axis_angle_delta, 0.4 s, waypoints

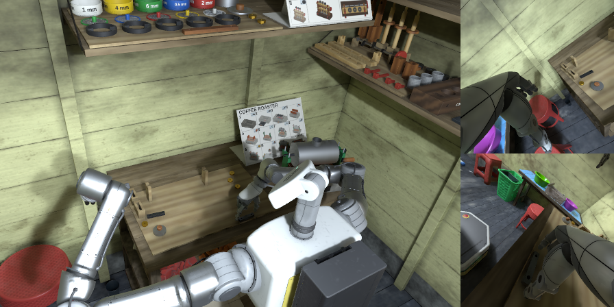R 505 -135 37, 0 0 -100, -5 100 0, 60, tips 10 -1 134, 16 103 136, 7 47 80, -11 44 71. L 483 470 321, 0 0 -100, -100 0 0, 104, tips 9 10 133, 25 -112 135, 7 -113 135, -11 -113 131. Base. Camera -462 582 1202, 69 -43 -58, -49 -87 7

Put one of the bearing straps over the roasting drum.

right position: 0.0 0.0 -1.2; rotation: -0.43 0.90 -0.04 0.1; thumb: 0.0 0.0 0.0; index: 0.0 0.0 0.0; middle: 0.0 0.0 0.0; ring: 0.0 0.0 0.0
left position: 0.0 0.0 0.0; rotation: 0.94 0.35 0.01 0.1
base: 0.0 0.0 0.0
